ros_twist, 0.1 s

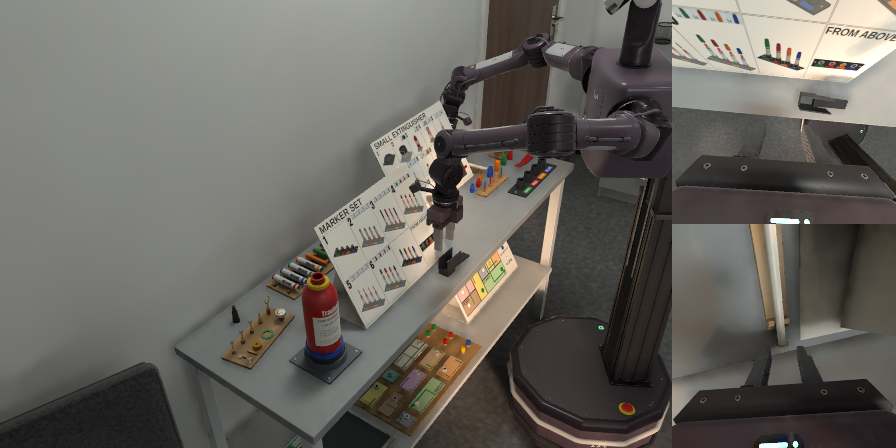R 534 -550 50, 28 13 -95, 48 84 26, 36. L 513 219 151, -1 0 -100, -50 -87 0, 50. Base. Camera 546 1571 1084, 16 -83 -54, -99 -14 -7

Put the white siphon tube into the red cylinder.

right_twist: {linear: {x: 0.013, y: 0.009, z: -0.055}, angular: {x: 0.00, y: 0.00, z: 0.00}}
right_gripper: {position: 0.036}
left_twist: {linear: {x: 0.000, y: 0.000, z: 0.000}, angular: {x: 0.00, y: 0.00, z: 0.00}}
left_gripper: {position: 0.050}
cmd_vel: {linear: {x: 0.000, y: 0.000}, angular: {z: 0.00}}
